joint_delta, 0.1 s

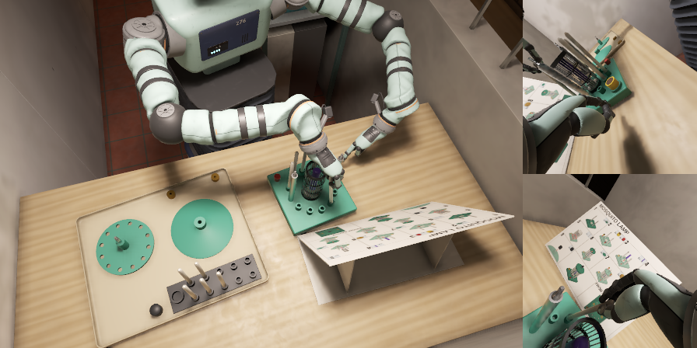R joints 102 35 -72 82 83 -84 96, 628 24 189, 6 12 -99, 99 8 7, 3, tips 13 32 104, 20 45 105, 5 49 105. L joints 61 61 -48 88 124 -76 -28, 546 206 49, 0 0 -100, -18 98 0, 0, tips 28 -65 79, 24 -93 102, 5 -34 54. Torso joints 189. Base. Camera 905 -325 1000, -41 22 -89, 49 87 -1

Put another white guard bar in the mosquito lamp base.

R442533564501530656097497t500503499i500499500m500499499 L499501501499501500498500t500500500i500501500m500499500 B500500500
